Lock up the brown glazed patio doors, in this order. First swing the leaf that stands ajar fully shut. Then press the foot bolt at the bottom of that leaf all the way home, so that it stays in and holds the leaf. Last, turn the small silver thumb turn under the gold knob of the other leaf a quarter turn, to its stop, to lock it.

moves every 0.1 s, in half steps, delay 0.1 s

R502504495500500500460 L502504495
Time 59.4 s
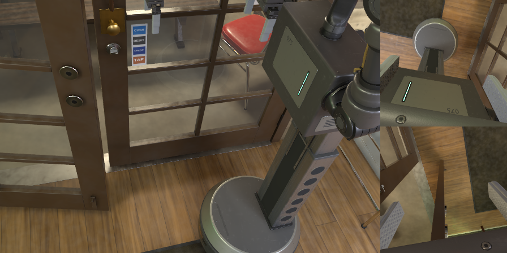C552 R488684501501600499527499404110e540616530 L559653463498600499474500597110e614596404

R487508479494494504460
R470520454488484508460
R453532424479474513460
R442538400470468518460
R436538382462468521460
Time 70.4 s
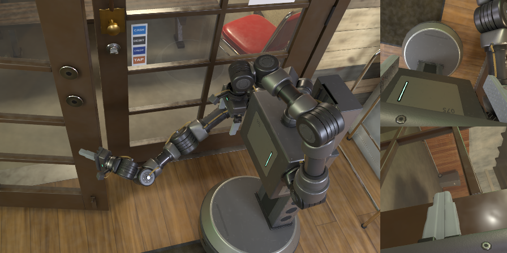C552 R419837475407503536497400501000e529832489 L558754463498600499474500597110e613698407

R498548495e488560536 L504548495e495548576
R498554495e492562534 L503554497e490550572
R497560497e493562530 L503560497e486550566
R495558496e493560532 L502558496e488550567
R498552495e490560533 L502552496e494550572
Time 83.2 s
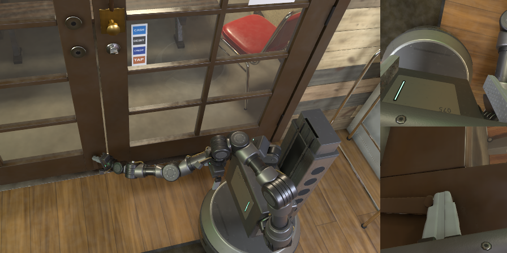C552 R406982561418535546470406517000e523937518 L559850463498600499474500597110e612795410

R508548501499498493500
R509548500e484482552
Re486484542
R509530500497502497500
hold
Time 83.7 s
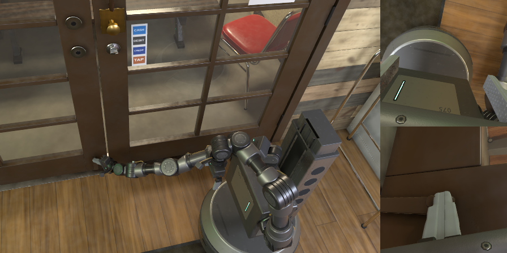C552 R406987561418534546470406516000e521934522 L559850462498600499474500597110e612795410

hold
R510528502
hold
hold
hold
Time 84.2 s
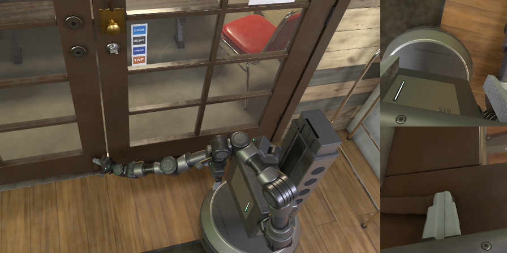C552 R406987561419534548471406516000e520934522 L559850462498600499474500597110e612795410

R509530500495494491500
R508524501e501506542
R507510503496498494500e501508542
R507502505e501506538
R507496505
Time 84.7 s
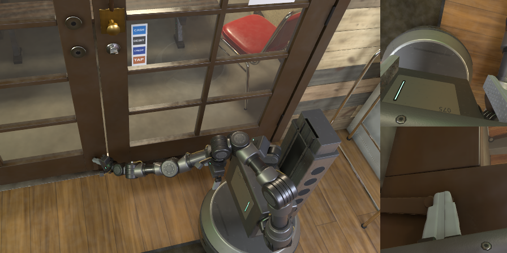C552 R406986561419535546469406517000e521935523 L559850463498600499474501597110e612795410

R507490503
R505486502
R504480502
R503470499
R506438492501500503500 L502506496
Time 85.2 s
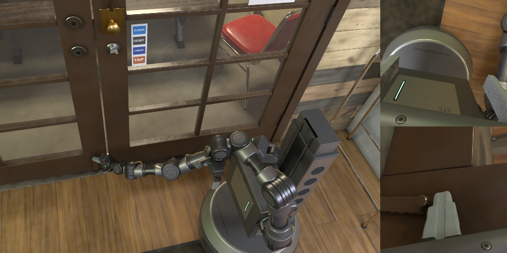C552 R406983562419537546468407518000e523937521 L558850463498600499474501597110e612795410

R511404485501502503500
R518380484503508503500
R525380489507514505500
R528382491508518506500
R529382493508518506500
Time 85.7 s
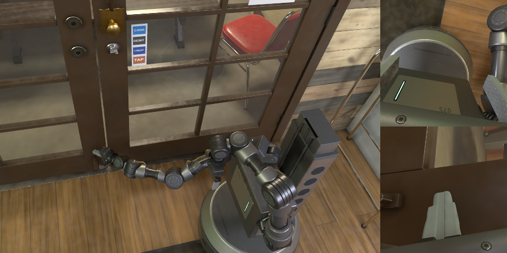C552 R410958559421534551471406517000e526938508 L558850462498600499474501597110e612795410

R531380494508520506500
R533380495509520504500
R530380496509520504500e482460487
R529378498508520506500e478456495
R529382500508522506500
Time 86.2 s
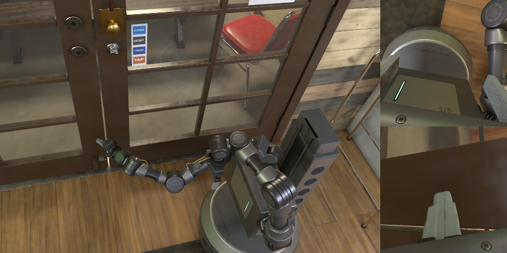C552 R418928558429526565478404515000e525930497 L558850462498600499474501597110e612795410

R529382500508522506536
R530380500508522506500
R530380502508520506500
R530380502510520507500
R528382501510522507500
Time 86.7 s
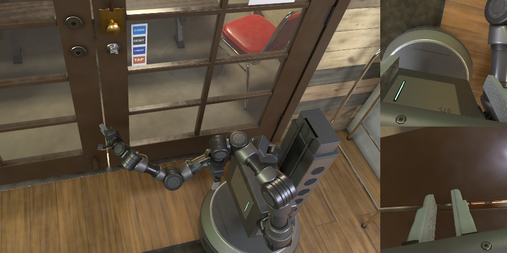C552 R425898559441518578486402512028e521915493 L558851462498600499474501597110e612794409

R529382500508522506500
R530378500508520506500
R532380501508518506500
R532384501508518506500
R535384500507518505500
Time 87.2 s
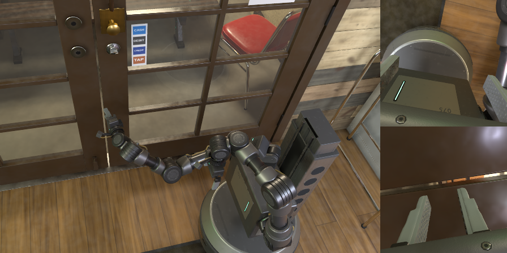C552 R432870559453510588492401507036e517895491 L558850462498600499474501597110e612794409

R538382499507518505500
R539384500507518505500
R539388500507516505500
R538396499507514505500
R533408499505512504500e507424525
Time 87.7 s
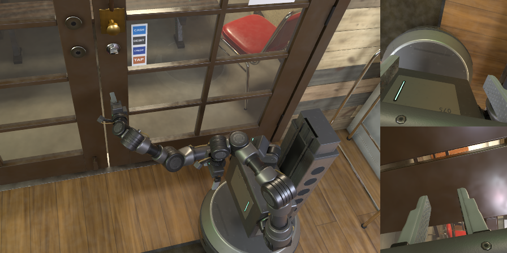C552 R442838560468502595498400501036e517872492 L558851463498600499474501597110e612794409

R525426498503510503500e510436522
R519446497503506503500
R508472497
R501492498
hold
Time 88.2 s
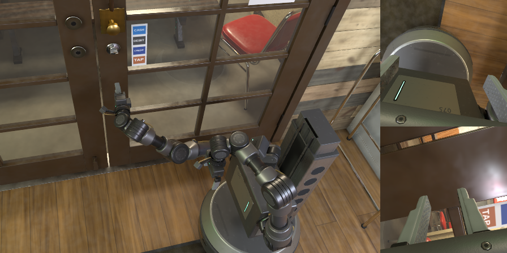C552 R448823560473499596501400499036e521856492 L558850462498600499474501597110e612795410

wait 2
R499498497 L503502497
R499490497e487490525 L503492497e501492557
R499476497e487478525 L503480499e501478557
R498462499e488466523 L503468499e498464558
R497454497e489456524 L503458497e503460563
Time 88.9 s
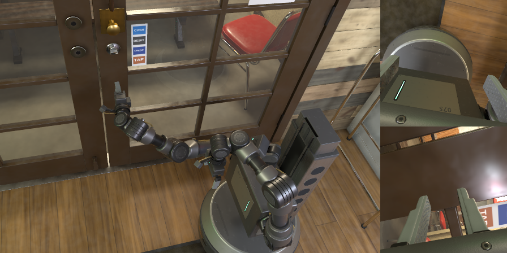C552 R448821560474499596500400499036e521854493 L558848463498600499474500597110e612792410

R497444497e492444529 L503448497e510458570
R499448497e490448526 L503452497e509458569
R499452497e489458524 L503458497e502460564
R497462497e487468520 L502466496e496462559
R497460497e486464522 L502464496e497462560
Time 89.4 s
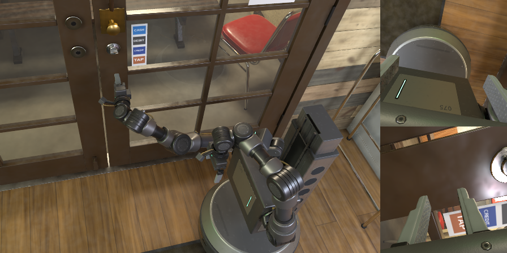C552 R448808560474499596501400499036e522840494 L558835463498600499474501597110e614781411

R499458497e487462525 L503460499e500460564
R499456497e487460525 L503458499e502460564
R497458497e485464524 L503462497e497460562
R497456497e487462525 L502462496e497460562
R497456497e485462524 L502462496e497460562
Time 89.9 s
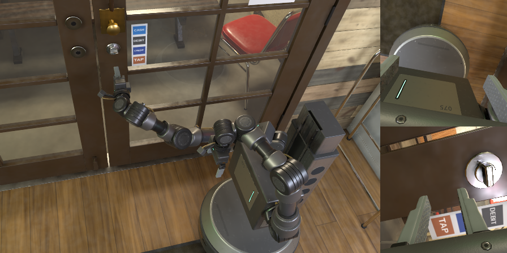C552 R448797560473499596501400499036e522829493 L558824463498600499474501597110e614770410

R499456497e487462525 L503460497e499460565
R499460497e485464524 L503462497e498462565
R497460497e485466524 L503464497e498462565
R497460497e485464524 L503464497e496462564
R499464497e483470523 L503468497e493462560
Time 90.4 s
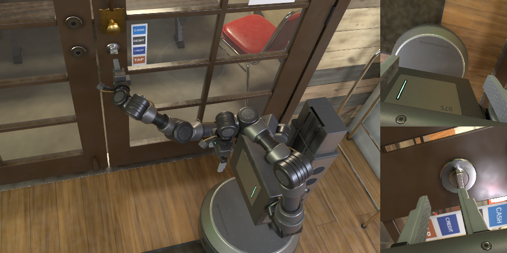C552 R448787560473499596501400499036e522819493 L558813463498600499474501597110e614759410

R499474497e481484522 L503478497e487468558
R497488497e483496523 L502492496e489484561
Re484502526 Le495498566
hold
hold
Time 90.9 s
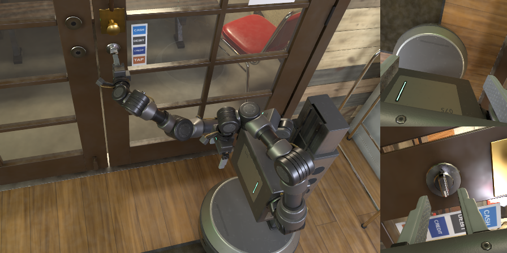C552 R448781560473499596500400499036e521814492 L558808462498600499474501597110e612752408

hold
hold
R494500513499500497500
R491500531
R488502543498500499500
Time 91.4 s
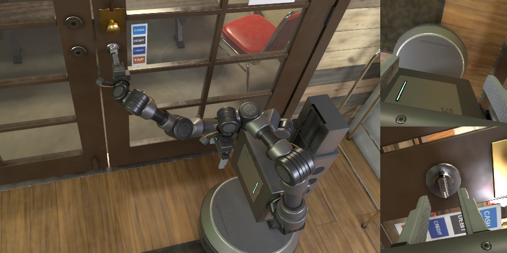C552 R447781562474499596500400499036e521813493 L558808462498600499474501597110e613752408

R486502542
R487500538
R489500530
R493500516
hold
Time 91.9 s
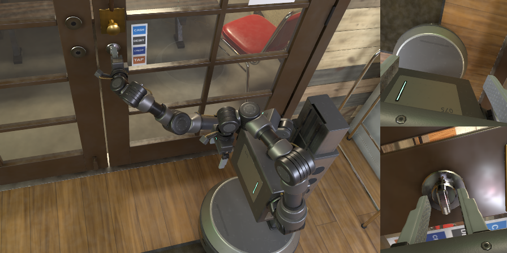C552 R444781572474500596500400500036e519812499 L558808463498600499474501597110e613752408

R499500497
R502500496500500500464
R499502497
hold
hold
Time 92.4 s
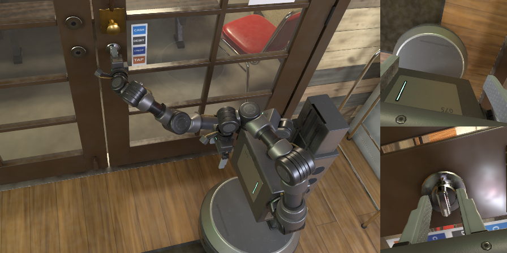C552 R444781572473500596500400500026e519812500 L558808463498600499474501597110e613752408

hold
hold
R499502497502500496500
R499502497505500478500
R499502497511500455500
R499502497518500429500e487506534
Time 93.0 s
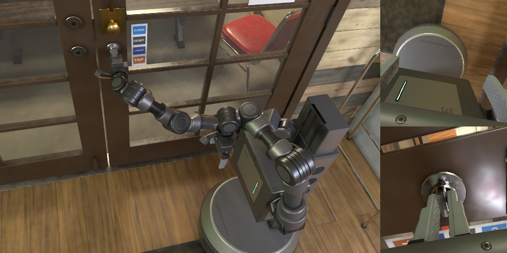C552 R444781572473500596495400499012e518812500 L558808463498600499474501597110e613752408

R501502498524500410500e486510527
R499502497527500400500
R499502497528500397500e486506531
R499500497529500395500e488508527
R499500497527500398500e488508527
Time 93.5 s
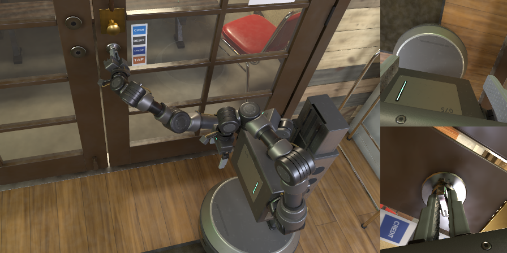C552 R444781572473500596430432481012e518812501 L558808463498600499474501597110e613752408

R499500497525500408500
R499500497521500424500e486504531
R499500497514500443500
R499500497510500463500
R499500497506500481500
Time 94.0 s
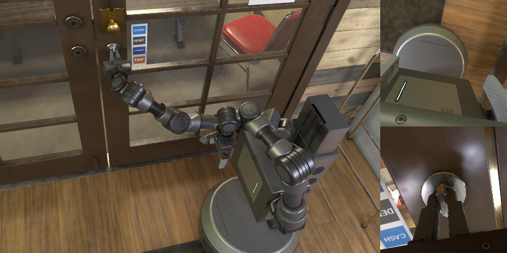C552 R444781572473500596404498473012e518812501 L558808463498600499474501597110e612752408

R499500497504500486500
hold
hold
R497500497502500495500
R497500497501500498514
hold
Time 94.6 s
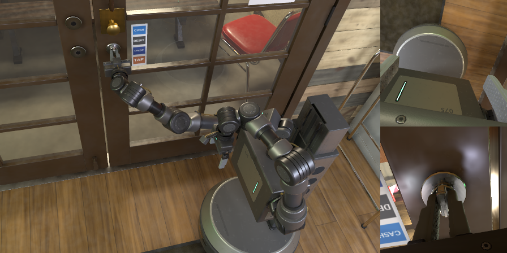C552 R444781572473500596404503473012e518812501 L558808463498600499474501597110e612752408

hold
R499500497502500496500
R501500494501500498540
R506502472501500498540
R511502450500500500540e499514493
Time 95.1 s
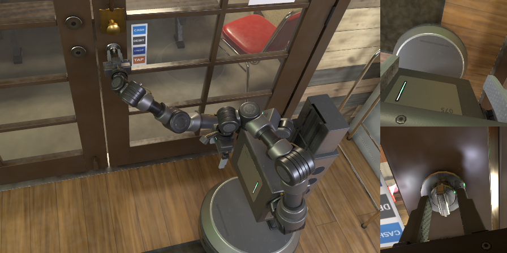C552 R444781572473500596404503473033e518812501 L558808463498600499474501597110e612752408

R517500431500500500540e504516480
R518500425500500500540e508512471
R516500428
R513502440
R508502462
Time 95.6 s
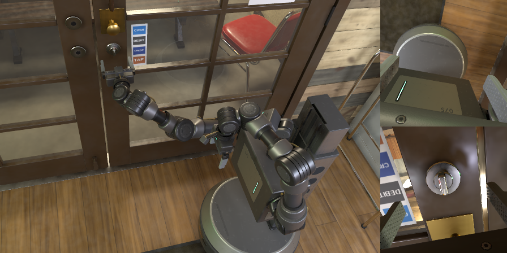C552 R448781557473500596404504473109e523813490 L558808462498600499474501597110e612752408

hold
hold
hold
hold
hold
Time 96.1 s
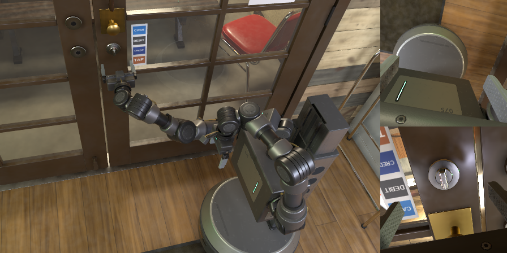C552 R450781553473500596404504473109e524812487 L558808463498600499474501597110e612752408

hold
hold
hold
hold
hold
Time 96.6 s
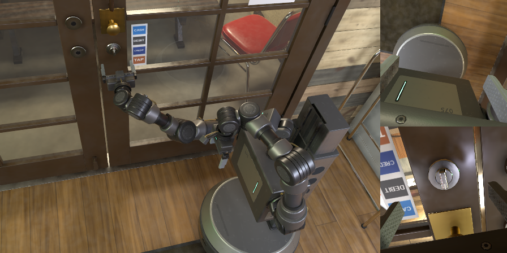C552 R450781553473500596404504473109e524812488 L558808463498600499474501597110e612752408

hold
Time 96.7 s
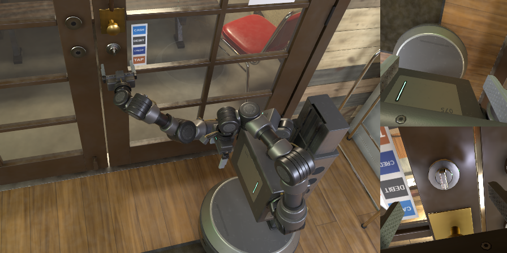C552 R450781553473500596404504473109e524812488 L558808463498600499474501597110e612752408

hold
hold
hold
hold
hold
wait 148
done
